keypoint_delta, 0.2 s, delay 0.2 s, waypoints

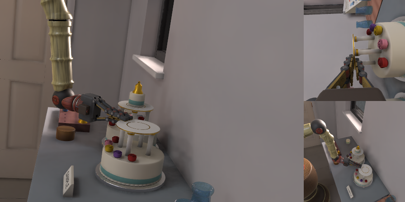R -41 339 1139, 85 3 -52, -2 100 2, 4. Base. Camera 509, 3 22 97, 99 -15 0

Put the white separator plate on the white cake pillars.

R500503499501485502501513502 B500500500
